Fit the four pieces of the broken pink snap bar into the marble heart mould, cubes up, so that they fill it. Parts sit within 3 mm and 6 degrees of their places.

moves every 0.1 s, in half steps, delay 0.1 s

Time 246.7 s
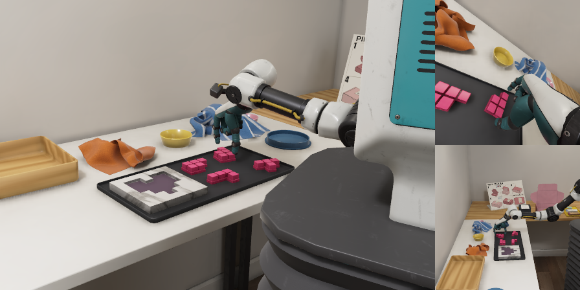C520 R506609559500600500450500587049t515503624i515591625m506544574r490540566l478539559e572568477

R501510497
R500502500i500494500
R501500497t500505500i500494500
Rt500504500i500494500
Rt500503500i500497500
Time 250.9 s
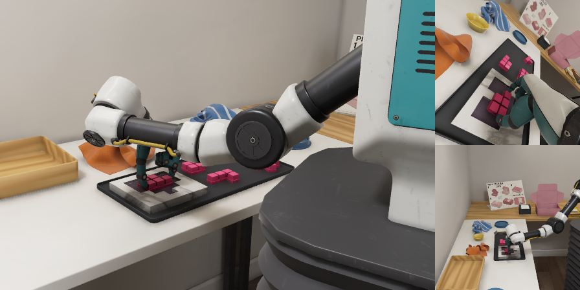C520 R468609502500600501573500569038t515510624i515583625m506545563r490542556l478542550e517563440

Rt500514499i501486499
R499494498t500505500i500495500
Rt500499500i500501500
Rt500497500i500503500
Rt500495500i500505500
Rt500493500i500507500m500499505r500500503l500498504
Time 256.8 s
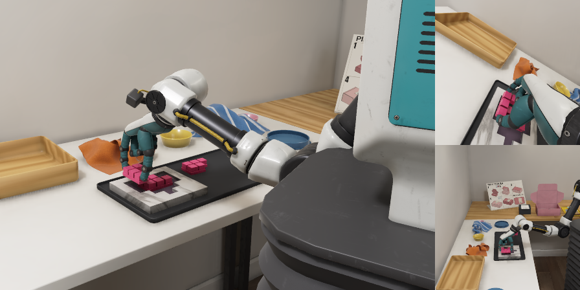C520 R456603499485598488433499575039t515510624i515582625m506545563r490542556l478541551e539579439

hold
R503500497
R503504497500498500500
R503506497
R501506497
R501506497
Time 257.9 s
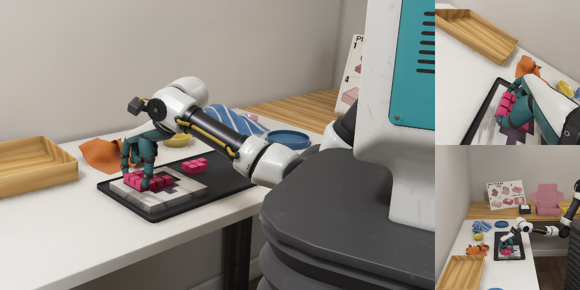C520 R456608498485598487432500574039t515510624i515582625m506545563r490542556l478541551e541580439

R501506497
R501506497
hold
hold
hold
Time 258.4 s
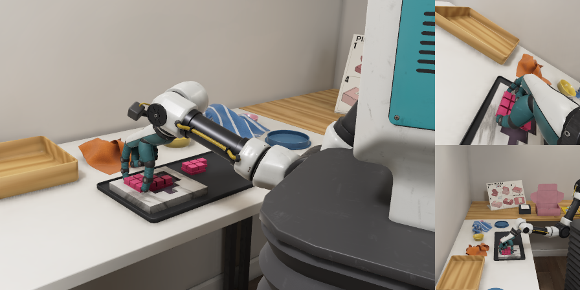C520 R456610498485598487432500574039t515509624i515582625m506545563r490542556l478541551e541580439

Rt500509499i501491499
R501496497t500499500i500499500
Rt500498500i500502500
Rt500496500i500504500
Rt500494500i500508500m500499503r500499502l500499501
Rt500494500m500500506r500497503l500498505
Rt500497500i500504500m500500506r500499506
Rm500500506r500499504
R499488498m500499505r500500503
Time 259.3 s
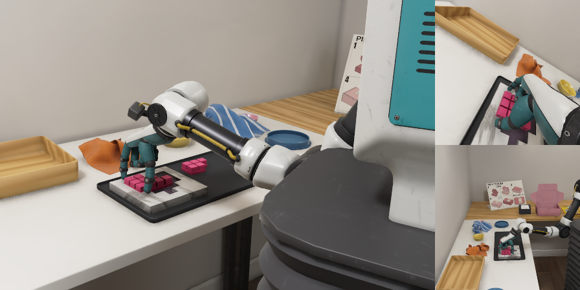C520 R456610498485598487433500574051t515502624i515591625m506544568r490540559l478539554e541580439

R501474497m500499504r500500502l501500502
R508462508504490498500m500500503r500500502
R521458524507470495500r500500502
R534462544509450492500r500500502l500500502
R542470556513438490500r500500502
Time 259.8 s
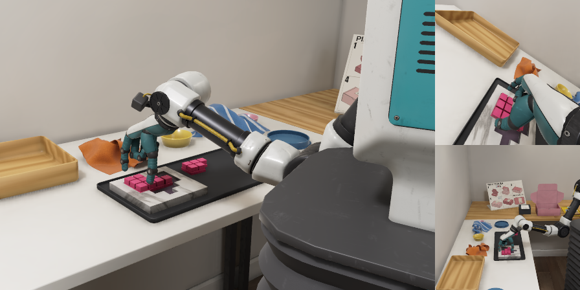C520 R458604500488599488427499568050t515502624i515591625m506544574r490540564l479539557e542579442

R548480562516430491500l500500502
R550486561517426493500
R552490560518426497500
R553494562519424498500
R553498562520426500500
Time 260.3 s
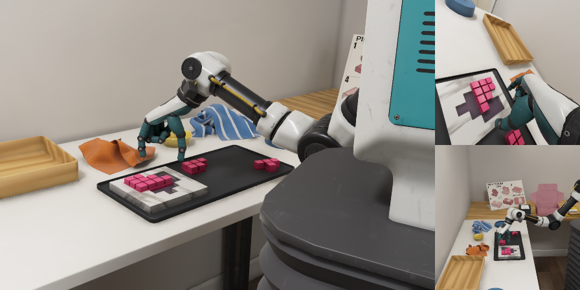C520 R470600516499600499401500514050t515502624i515591625m506544574r490540565l479539559e552573465

R554502564519426503500
R552508560518428505500
R553514558517430508500
R541522545512444508500
R528530529509464505500
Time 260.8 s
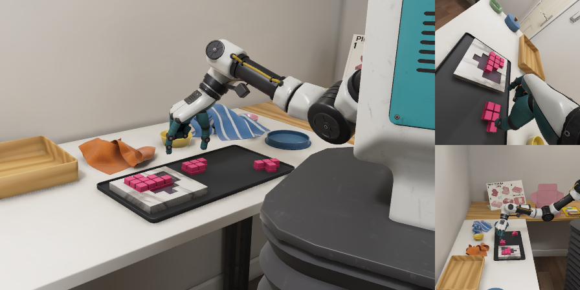C520 R483602533493599513412500452050t515502624i515591625m506544574r490540565l479539559e557562481

R514526512505480502500
R507514501503492501500
hold
hold
hold
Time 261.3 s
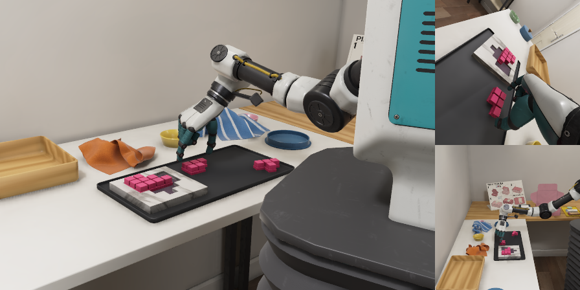C520 R486608538487598515422499437050t515502624i515591625m506544574r490540565l479539559e556558484

R502504499
R502512499499500498500
R501518497
R499516498t500505500i500495500
R501510497
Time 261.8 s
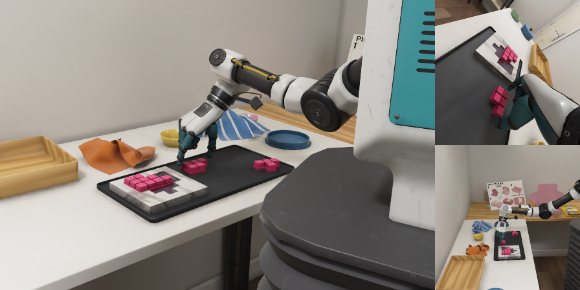C520 R487611538488598514422500437050t515502624i515591625m506544574r490540565l479539559e554558483

Rt500505500
R501498497t500505500i500495500
R501498497t500505500
R501498497i500495500
Ri500497500
Rt501509500i501491500m500500498r500501499l500500498
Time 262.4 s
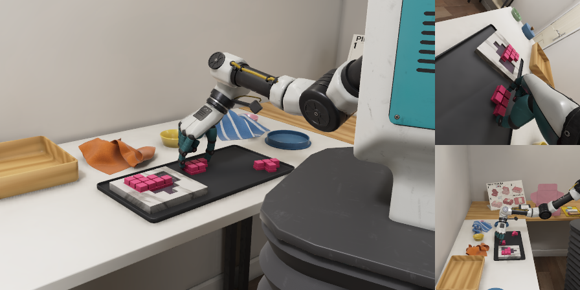C520 R487612538488598514422500437040t515509624i515584625m506544574r490540565l479539559e553558483

Rt501516499i501484499m500500497r500500497
Rt501518498i501482498l501500497
Rt501518498i501482498m500500497r500500497
Rm500500497r500500497l501501498
R503496497i502482498m500500497l501501498
Rm500500497r500500497l500500498
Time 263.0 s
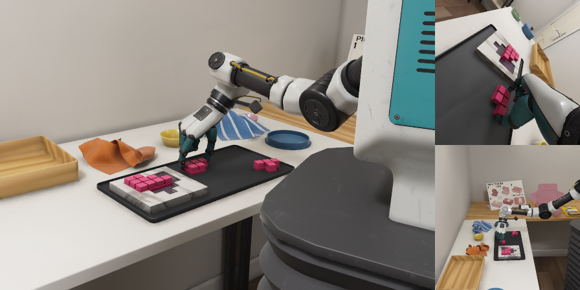C520 R487612538488598514422500437038t515511624i515583625m506544569r491540561l479540556e553558483

Rm500500497l500500498
Rm500500497r499500497l500500498
hold
Rm500500497r499501498l500501498
R501490497
R501476497
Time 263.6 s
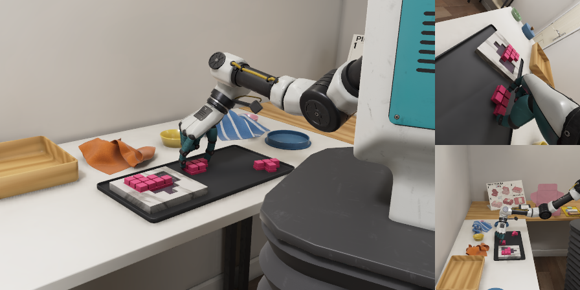C520 R487612538488598514422500438038t515511624i515583625m506544565r490540558l479540553e554558483

R499458494502506499500m500501499r500502499l500501499
R495448489502516499500
R490452476500534500500
R481456465500556500500
R476466454500570500500
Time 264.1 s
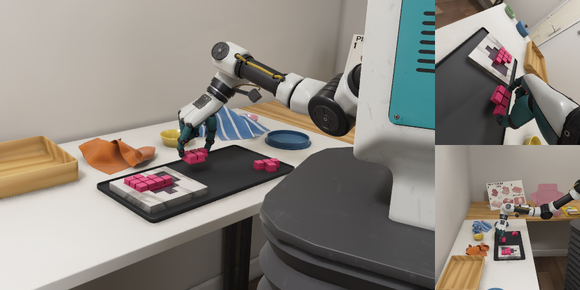C520 R486604536491598516415501447038t515511624i515583626m506545563r490542556l478542551e559561482

R471472452501578502500
R471480452501578502500
R471484454501580502500
R471488454500578500500
R474494455500578500500
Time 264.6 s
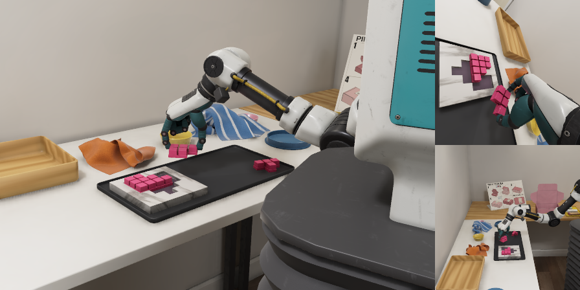C520 R480598526502598519400500509038t515511624i515583626m506545563r490542556l478542551e561574468

R472500455499576498500
R476508458501574497500
R478516464501560497500
R487528475501540497500
R494528487502520499500
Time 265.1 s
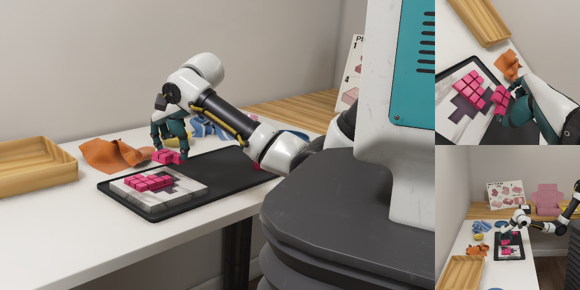C520 R474599515512598514425500567038t515511624i515583626m506545563r490542556l478542551e544579446

R499518494500508500500
R498502496500502500500
hold
hold
hold
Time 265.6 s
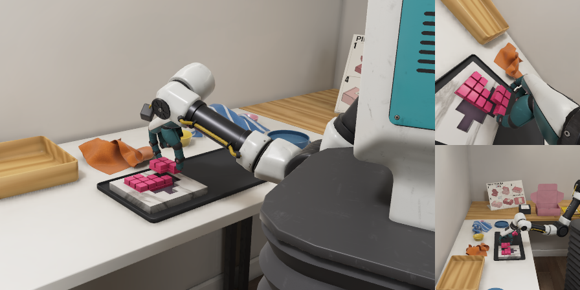C520 R473603514514598513432500573038t515511624i515583626m506545563r490542556l478542551e542579443

hold
R501498497
R503502497499500503500
R503506497497500503500
R501506497t502518498
R499506498
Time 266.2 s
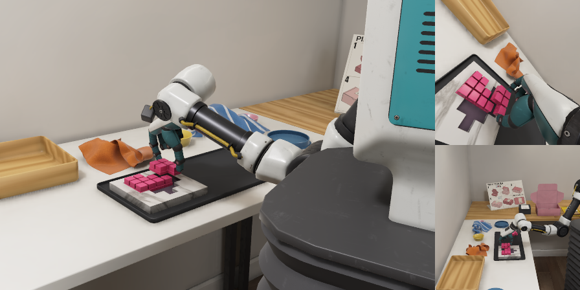C520 R473605514513598512432500573038t515511624i515583626m506545563r490542556l478542551e543580443

R500508496
R500508496
R501506497
R501506497
R501506497
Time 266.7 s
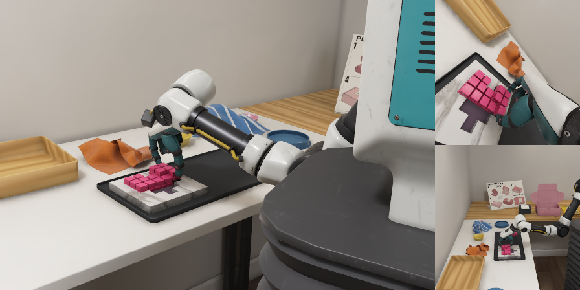C520 R473607513513599511432500573038t515511624i515583626m506545563r490542556l478542551e543580443

R501508497
R501506497
R501506497
hold
hold
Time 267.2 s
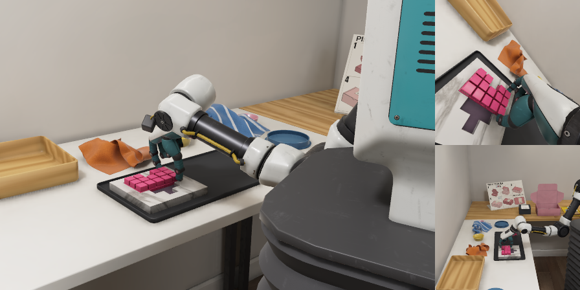C520 R473610513513599511432500573038t515511624i515583625m506545563r490542556l478542551e544580442

R501496497t501513499i501486499
Rt500504500i500495500
Rt500499500i500501500
Rt500497500i500503500
Rt500495500i500505500
Rt500493500i500507500m500499505r500500503l501498502
Rt500495500m500500506r500499504l501497503
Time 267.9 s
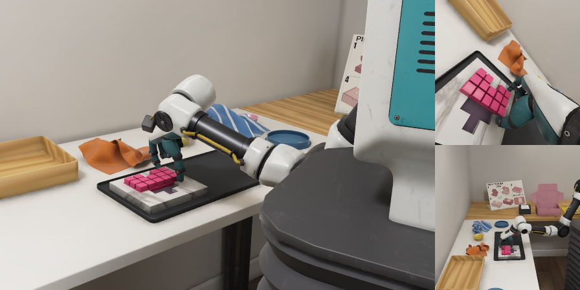C520 R473610513513599511432500573045t515506624i515587626m506545563r490542556l478542551e544580442

Ri500503500m500500506r500500505l501498506
R501488497m500500506r500500504l500499503
R501474497i500499500m500499505r500500504l500500502
R516462506501490502500m500499504l500500502
R544458520497474503500
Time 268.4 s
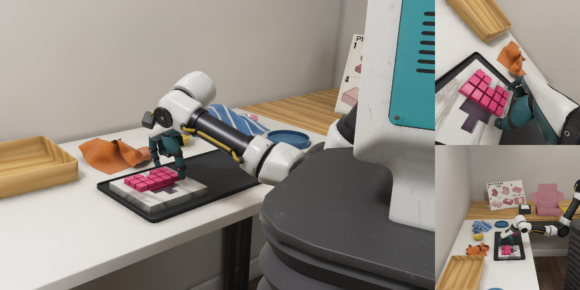C520 R473607513512599511432500573050t515502624i515591626m506544573r490542563l478539556e544580443

R573464534495460504500m500500501r500500502
R587472541495450504500r500499501l500500502
R593482543493446503500r500499501
R593486543493444503500r500499501
R593490543493444503500
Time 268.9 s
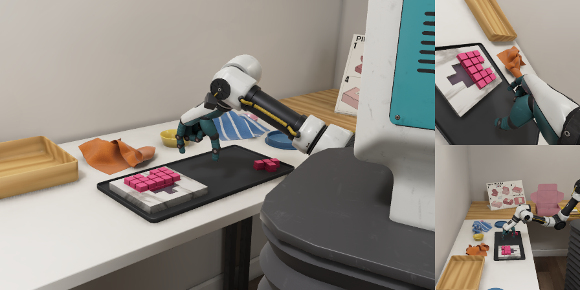C520 R491601523505599511409500542050t515502624i515591625m506544574r490541565l478539559e568579461

R592494541491446504500
R592496541490446502500
R593498543489446500500
R594502547491444499500
R596510550491444499500
